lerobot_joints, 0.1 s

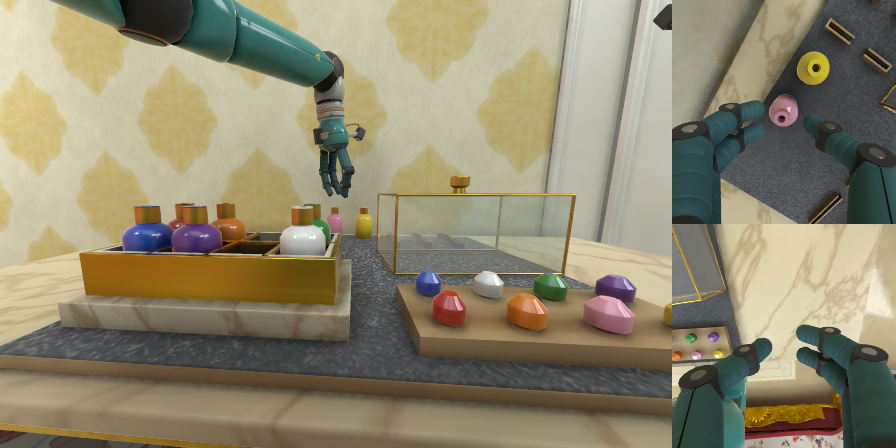R joints 140 98 -84 101 -68 109 -55, 454 -377 1018, -2 -1 -100, 0 -100 1, 21, tips 0 -19 145, 12 19 146, -12 19 147. L joints 133 33 -87 40 -75 85 -113, 703 47 925, 16 -10 -98, -85 -52 -8, 34, tips 0 26 145, 12 -25 146, -12 -25 147. Torso joints 337. Base. Head 5 8. Camera 181 8 918, 99 9 -14, 9 -100 0
{"right_j1.pos": 140.3, "right_j2.pos": 98.5, "right_j3.pos": -83.9, "right_j4.pos": 100.8, "right_j5.pos": -67.8, "right_j6.pos": 108.7, "right_j7.pos": -54.6, "right_grip.pos": 17, "right_thumb_x.pos": 0.0, "right_thumb_y.pos": -19.4, "right_thumb_z.pos": 145.0, "right_index_x.pos": 11.5, "right_index_y.pos": 19.0, "right_index_z.pos": 146.4, "right_middle_x.pos": -11.5, "right_middle_y.pos": 18.9, "right_middle_z.pos": 146.9, "left_j1.pos": 133.0, "left_j2.pos": 32.6, "left_j3.pos": -87.4, "left_j4.pos": 40.2, "left_j5.pos": -74.5, "left_j6.pos": 84.7, "left_j7.pos": -112.7, "left_grip.pos": 27, "left_thumb_x.pos": 0.0, "left_thumb_y.pos": 26.0, "left_thumb_z.pos": 145.3, "left_index_x.pos": 11.5, "left_index_y.pos": -25.4, "left_index_z.pos": 146.2, "left_middle_x.pos": -11.5, "left_middle_y.pos": -25.3, "left_middle_z.pos": 146.8, "t1.pos": 337.2, "forward.pos": 0.0, "left.pos": 0.0, "turn_left.pos": 0.0, "pan.pos": 5.0, "tilt.pos": 8.0}

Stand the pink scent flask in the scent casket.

{"right_j1.pos": 140.3, "right_j2.pos": 98.4, "right_j3.pos": -83.9, "right_j4.pos": 100.8, "right_j5.pos": -67.8, "right_j6.pos": 108.7, "right_j7.pos": -54.6, "right_grip.pos": 17, "right_thumb_x.pos": 0.0, "right_thumb_y.pos": -19.5, "right_thumb_z.pos": 144.9, "right_index_x.pos": 11.5, "right_index_y.pos": 19.1, "right_index_z.pos": 146.4, "right_middle_x.pos": -11.5, "right_middle_y.pos": 19.0, "right_middle_z.pos": 146.8, "left_j1.pos": 131.6, "left_j2.pos": 33.0, "left_j3.pos": -87.6, "left_j4.pos": 41.0, "left_j5.pos": -74.6, "left_j6.pos": 84.4, "left_j7.pos": -112.8, "left_grip.pos": 24, "left_thumb_x.pos": 0.0, "left_thumb_y.pos": 23.0, "left_thumb_z.pos": 145.3, "left_index_x.pos": 11.5, "left_index_y.pos": -22.9, "left_index_z.pos": 146.2, "left_middle_x.pos": -11.5, "left_middle_y.pos": -21.8, "left_middle_z.pos": 146.8, "t1.pos": 337.2, "forward.pos": 0.0, "left.pos": -0.1, "turn_left.pos": 0.0, "pan.pos": 4.9, "tilt.pos": 8.0}
